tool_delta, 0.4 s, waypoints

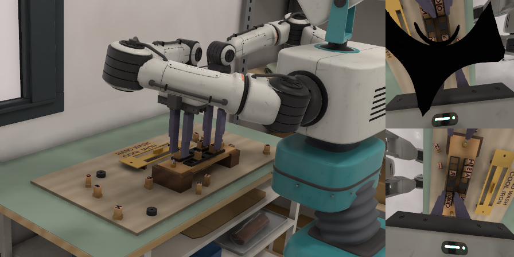R 97 518 1396, 0 100 0, -80 0 60, 27. L 4 498 1270, 0 100 0, 79 0 -61, 27. Base. Camera 615, 3 32 95, 100 -8 0

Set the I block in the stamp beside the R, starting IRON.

R471494484500500531500 L519513500500499539500 B500500500
